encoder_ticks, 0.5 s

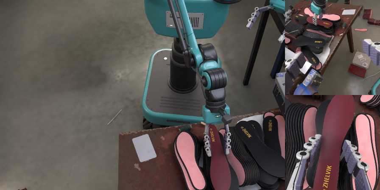R joints -28 65 126 -9 55 15, 783 177 107, 56 15 -81, 26 -97 0, 48. L joints 55 9 154 60 87 85, 390 307 283, 74 -45 -50, -56 -82 -10, 116. Torso joints 191. Camera 1352 79 1219, -56 -15 -81, -16 98 -7
1735,2783,3483,1946,2675,2224,48,2676,2146,3805,2733,3034,3015,116,191

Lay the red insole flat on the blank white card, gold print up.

1781,2727,3546,1961,2672,2198,46,2676,2146,3805,2733,3034,3015,116,191
